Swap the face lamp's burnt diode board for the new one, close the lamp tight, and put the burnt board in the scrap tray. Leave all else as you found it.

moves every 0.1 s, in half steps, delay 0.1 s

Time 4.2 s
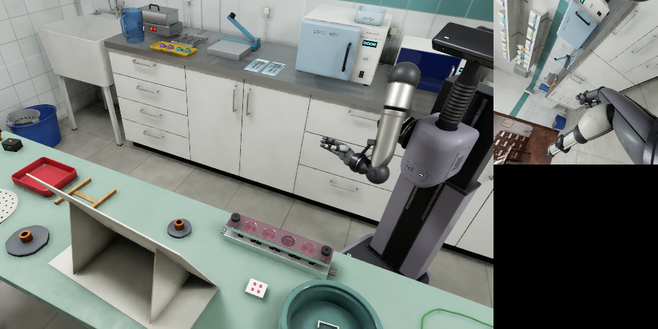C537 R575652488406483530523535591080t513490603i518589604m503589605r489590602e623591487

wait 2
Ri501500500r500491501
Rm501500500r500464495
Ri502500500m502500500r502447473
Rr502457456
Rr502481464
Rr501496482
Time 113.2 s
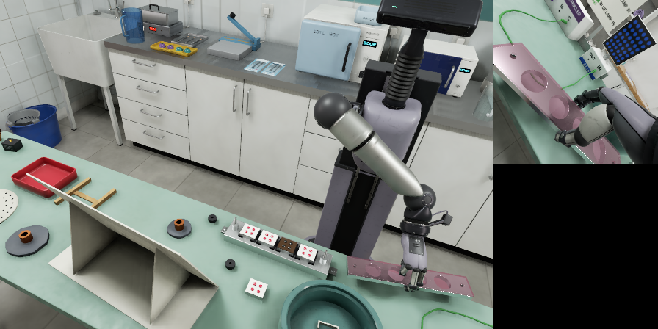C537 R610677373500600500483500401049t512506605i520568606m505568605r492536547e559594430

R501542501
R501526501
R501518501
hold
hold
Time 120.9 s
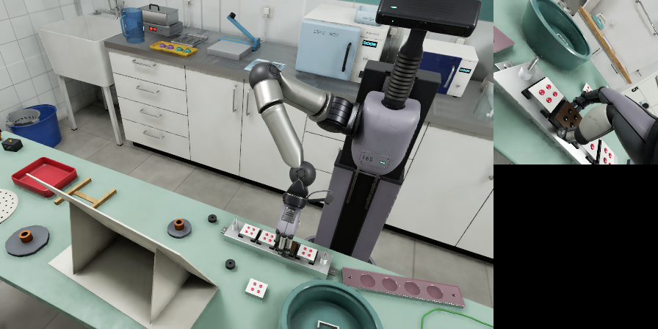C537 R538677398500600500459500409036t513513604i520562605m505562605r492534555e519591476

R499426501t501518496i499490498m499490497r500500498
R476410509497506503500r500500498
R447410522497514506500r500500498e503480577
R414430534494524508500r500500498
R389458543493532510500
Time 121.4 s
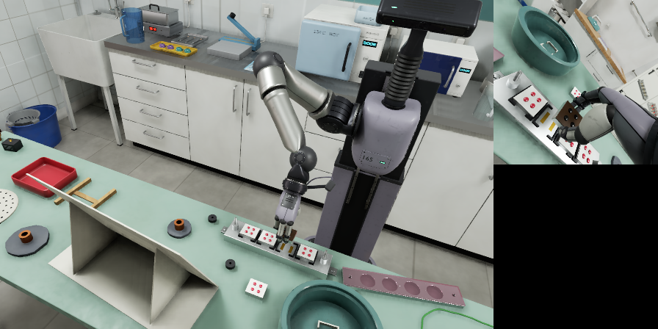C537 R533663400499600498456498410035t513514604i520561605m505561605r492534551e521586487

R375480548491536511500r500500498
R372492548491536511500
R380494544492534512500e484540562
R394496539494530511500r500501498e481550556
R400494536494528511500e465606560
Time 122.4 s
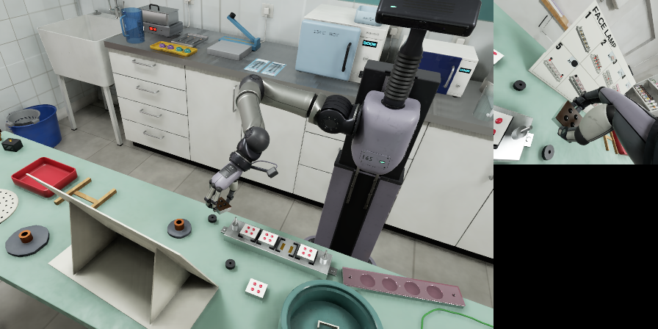C537 R486658417483598491423481439035t513514604i520561605m505561605r492535547e512624512

R367494550491538514500e504536513
R367494550491538514500e501506507
R367492550491538514500
R368492546491536514500
R374492544491534514500
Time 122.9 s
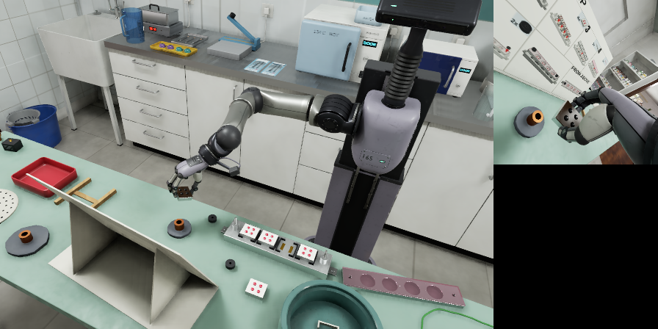C537 R456657429471595491412470464035t513514604i520561605m505561605r492536547e513627513

R391492539492530512500
R413492532494524511500e492474483
R437492523496518507500e495478483
R457494515497512506500e495484483
R474494508498508504500e496490490
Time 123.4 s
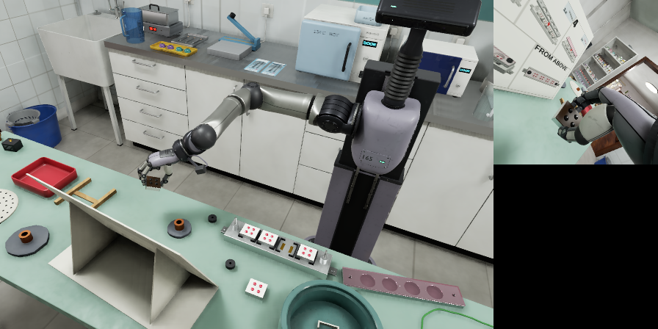C537 R439657435465593492409464480035t513514604i520561605m505561605r492536547e512622510

R489496502
hold
hold
hold
hold
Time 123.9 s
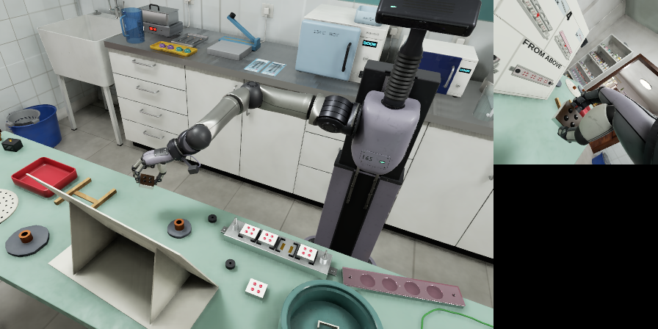C537 R436657436463593493409463482035t513514604i520561605m505561605r492536547e511622509

R503498500 B500497500
B501490500
Rt500518497m501491498 B503479500
B505467500
B506457500
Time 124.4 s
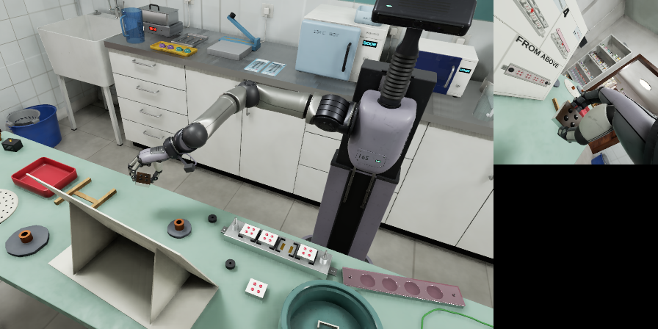C537 R430656438463593493409462482035t512514604i520561605m506561605r492536547e504622512

B506449500
B507442500
B508436500
B509431500
B509429500
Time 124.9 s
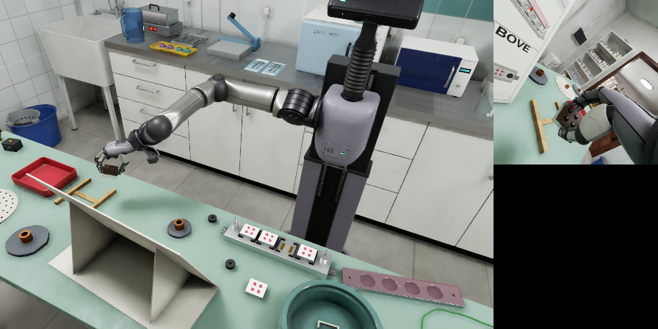C537 R400657447463593493409463482035t512514604i520561605m506562606r492536547e475622521

Rt502519496m499491497 B509429500
B509430500
B509433500
B508438500
B507445500
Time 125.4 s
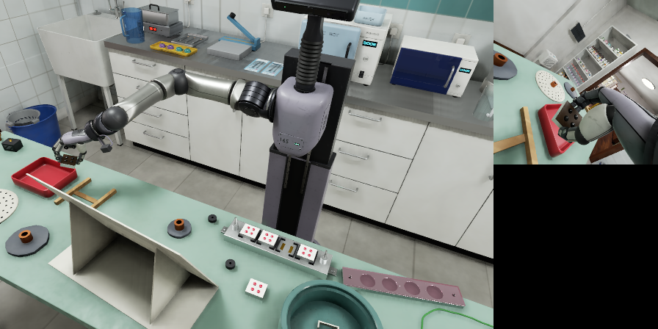C537 R366657457463593493409463482035t512514604i520561605m506561605r492536547e441622531

B506453500
B505462500
B503473500
Rt503518496 B502484500
hold
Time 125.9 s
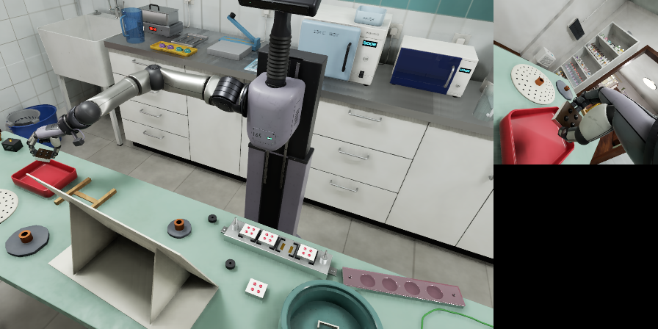C537 R349657463463593493409463482035t512514604i520561605m506561605r492536547e424622537

hold
hold
hold
hold
hold
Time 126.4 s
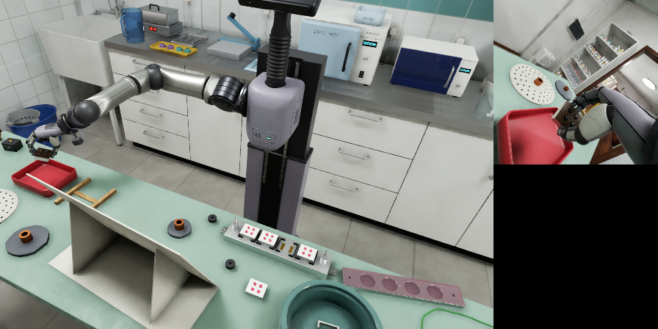C537 R349657463463593493409463482035t513514604i520561605m506561605r492536547e424622537

hold
hold
hold
R500510500500500492500
R497524500503500483500
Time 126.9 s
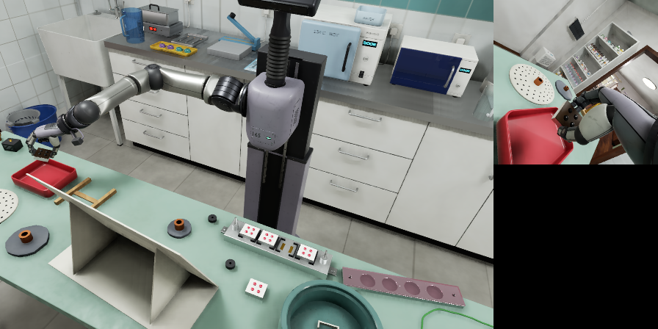C537 R349657463464593493409463482035t513514604i520561605m506561605r492536547e424621536

R493546501507502469500
R491560503509502459500
R489570502509502454500
R490574501509502454500
R492578500507500463500
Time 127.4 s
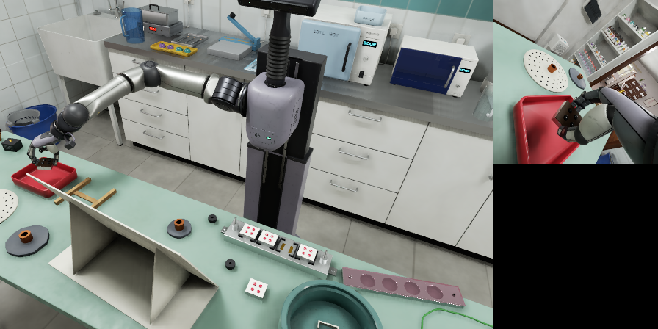C537 R348671464492600499402492482035t513514604i520561605m506561605r492536547e423615527

R496582498505500476500
R500572500
R503556500t500518497
R503532500
hold
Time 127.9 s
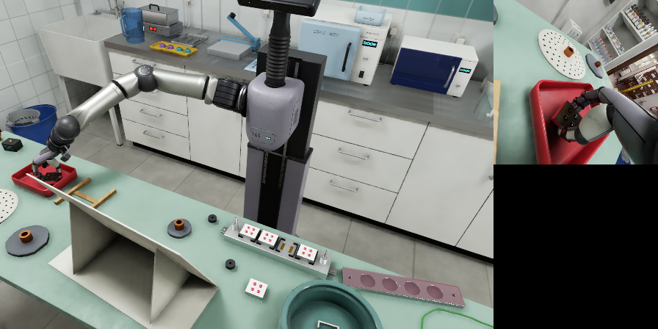C537 R348683463500600500402500482035t513514604i520561605m506561605r492536547e422616519

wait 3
Rt501510499i499495499m500495499
R501496501t500501500i500500501m500499500
R501494501t500499500i500502500m500502500
R501490501t500498500i500503500m500503500
R503466500t500497500i500504500m500504500
R504438499t500493500i500508500m500508500r500499502
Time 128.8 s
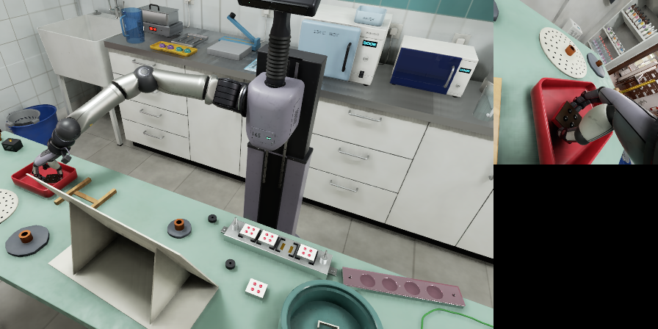C537 R347683464500600500402500482040t512511605i520564606m506564606r492536547e422616519

R513404496496498501500i500509500m500509500r500499504
R527386491494496503500t500496500r500499504
R555392479491494505500t500499500r500499505
R583412466488490508500r500499505
R609444453487490509500
